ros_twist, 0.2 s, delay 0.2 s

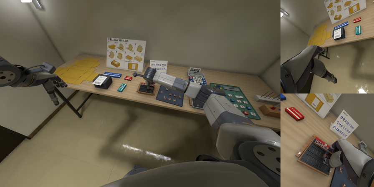R 667 -239 44, 0 0 -100, 88 -47 0, 5, tips 15 33 124, 16 61 125, 7 45 63, -10 42 56, -22 42 51. L 518 260 257, 0 0 -100, -100 0 0, 96, tips 15 12 123, 21 -106 124, 4 -106 125, -13 -107 122, -28 -104 102. Base. Camera 127 -21 573, 66 -18 -73, -26 -96 0

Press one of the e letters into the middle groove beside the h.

right_twist: {linear: {x: 0.000, y: 0.000, z: 0.000}, angular: {x: 0.00, y: 0.00, z: 0.00}}
right_gripper: {position: 0.008}
right_thumb: {thumb_x: -0.003, thumb_y: -0.037, thumb_z: 0.006}
right_index: {index_x: -0.005, index_y: 0.037, index_z: 0.005}
right_middle: {middle_x: 0.000, middle_y: 0.000, middle_z: 0.000}
right_ring: {ring_x: 0.001, ring_y: -0.006, ring_z: 0.001}
right_little: {little_x: 0.000, little_y: 0.000, little_z: 0.000}
left_twist: {linear: {x: 0.000, y: 0.000, z: 0.000}, angular: {x: 0.00, y: 0.00, z: 0.00}}
left_gripper: {position: 0.096}
left_thumb: {thumb_x: 0.000, thumb_y: 0.000, thumb_z: 0.000}
left_index: {index_x: 0.000, index_y: 0.000, index_z: 0.000}
left_middle: {middle_x: 0.000, middle_y: 0.000, middle_z: 0.000}
left_ring: {ring_x: 0.000, ring_y: 0.000, ring_z: 0.000}
left_little: {little_x: 0.000, little_y: 0.000, little_z: 0.000}
cmd_vel: {linear: {x: 0.000, y: 0.000}, angular: {z: 0.00}}
